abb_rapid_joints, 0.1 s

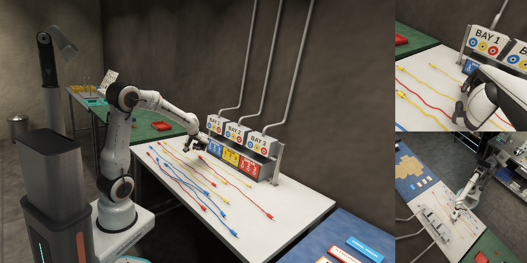R joints 9 1 119 26 29 -25, 626 3 81, 6 31 -95, 98 -21 0, 16, tips 25 40 154, 24 92 157, 9 62 105, -14 57 94, -30 55 85. Torso joints 372. Base. Camera -457 -654 686, 81 47 -35, 52 -85 9
MoveAbsJ [9.5,1.1,119.1,25.9,28.6,-24.6], vmax, fine, tool0;
g_MoveTo 15.8;
Set_thumb [24.5,40.1,154.3];
Set_index [24.5,92.5,156.6];
Set_middle [8.6,61.9,105.4];
Set_ring [-13.9,57.1,93.9];
Set_little [-30.5,55.5,84.7];
Set_torso [372.2];
Set_base [0.0,0.0,0.0];

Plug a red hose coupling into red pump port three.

MoveAbsJ [13.5,8.0,115.8,39.2,27.1,-35.7], vmax, fine, tool0;
g_MoveTo 15.7;
Set_thumb [24.5,40.3,154.2];
Set_index [24.3,92.6,156.6];
Set_middle [8.5,62.2,105.3];
Set_ring [-14.4,57.1,93.9];
Set_little [-30.1,55.3,84.4];
Set_base [0.3,0.0,0.0];
